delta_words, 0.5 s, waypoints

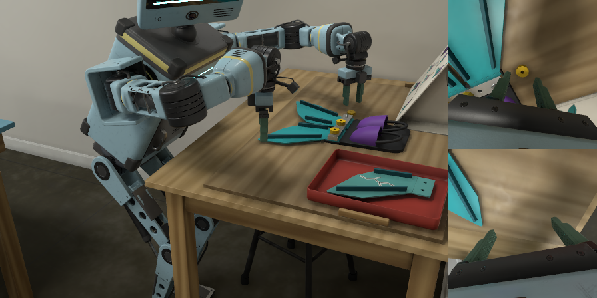R 97 582 1304, -1 100 0, -4 0 -100, 110. L 438 631 1637, 1 100 -1, 90 0 43, 46. Base. Camera 703, -1 44 90, 100 3 0

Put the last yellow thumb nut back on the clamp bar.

R right 0 close 1 L down 39 away 1 ccw 16 B500500500
